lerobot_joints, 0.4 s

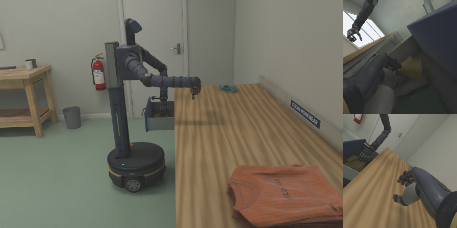R joints 57 57 -52 57 129 -92 -92, 535 -375 917, 1 37 -93, 4 93 37, 38, tips 15 20 124, 21 73 125, 4 74 125, -13 74 122, -28 76 109. L joints 47 38 -116 98 39 13 -2, 267 -3 645, 1 -47 -89, -3 88 -47, 8, tips 16 -40 122, 21 -63 126, 3 -62 125, -13 -58 122, -28 -59 109. Torso joints 664. Base. Camera 479 -2319 1490, -5 94 -34, 100 4 -4
{"right_j1.pos": 57.3, "right_j2.pos": 57.4, "right_j3.pos": -51.8, "right_j4.pos": 57.1, "right_j5.pos": 129.4, "right_j6.pos": -92.4, "right_j7.pos": -92.4, "right_grip.pos": 40, "right_thumb_x.pos": 14.6, "right_thumb_y.pos": 20.5, "right_thumb_z.pos": 124.1, "right_index_x.pos": 20.7, "right_index_y.pos": 73.3, "right_index_z.pos": 125.3, "right_middle_x.pos": 3.6, "right_middle_y.pos": 73.5, "right_middle_z.pos": 125.3, "right_ring_x.pos": -12.7, "right_ring_y.pos": 74.0, "right_ring_z.pos": 121.6, "right_little_x.pos": -27.8, "right_little_y.pos": 75.8, "right_little_z.pos": 109.4, "left_j1.pos": 46.7, "left_j2.pos": 38.2, "left_j3.pos": -116.3, "left_j4.pos": 98.4, "left_j5.pos": 38.7, "left_j6.pos": 12.7, "left_j7.pos": -1.7, "left_grip.pos": 8, "left_thumb_x.pos": 16.1, "left_thumb_y.pos": -39.6, "left_thumb_z.pos": 121.8, "left_index_x.pos": 21.0, "left_index_y.pos": -63.2, "left_index_z.pos": 125.6, "left_middle_x.pos": 3.4, "left_middle_y.pos": -62.1, "left_middle_z.pos": 125.5, "left_ring_x.pos": -12.6, "left_ring_y.pos": -57.6, "left_ring_z.pos": 122.1, "left_little_x.pos": -27.7, "left_little_y.pos": -58.6, "left_little_z.pos": 109.3, "t1.pos": 664.5, "forward.pos": 0.0, "left.pos": 0.0, "turn_left.pos": 0.0}

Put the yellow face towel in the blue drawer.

{"right_j1.pos": 57.3, "right_j2.pos": 57.4, "right_j3.pos": -51.8, "right_j4.pos": 57.1, "right_j5.pos": 129.4, "right_j6.pos": -92.4, "right_j7.pos": -92.4, "right_grip.pos": 39, "right_thumb_x.pos": 14.8, "right_thumb_y.pos": 21.1, "right_thumb_z.pos": 124.1, "right_index_x.pos": 20.7, "right_index_y.pos": 73.3, "right_index_z.pos": 125.3, "right_middle_x.pos": 3.7, "right_middle_y.pos": 73.6, "right_middle_z.pos": 125.3, "right_ring_x.pos": -12.7, "right_ring_y.pos": 74.1, "right_ring_z.pos": 121.6, "right_little_x.pos": -27.8, "right_little_y.pos": 76.0, "right_little_z.pos": 109.4, "left_j1.pos": 46.5, "left_j2.pos": 37.9, "left_j3.pos": -116.9, "left_j4.pos": 97.1, "left_j5.pos": 38.3, "left_j6.pos": 13.9, "left_j7.pos": -1.5, "left_grip.pos": 0, "left_thumb_x.pos": 17.3, "left_thumb_y.pos": -51.5, "left_thumb_z.pos": 117.1, "left_index_x.pos": 20.4, "left_index_y.pos": -51.2, "left_index_z.pos": 121.6, "left_middle_x.pos": 3.8, "left_middle_y.pos": -56.4, "left_middle_z.pos": 123.3, "left_ring_x.pos": -12.5, "left_ring_y.pos": -57.0, "left_ring_z.pos": 121.9, "left_little_x.pos": -27.8, "left_little_y.pos": -59.4, "left_little_z.pos": 109.4, "t1.pos": 664.5, "forward.pos": 0.0, "left.pos": 0.0, "turn_left.pos": 0.0}
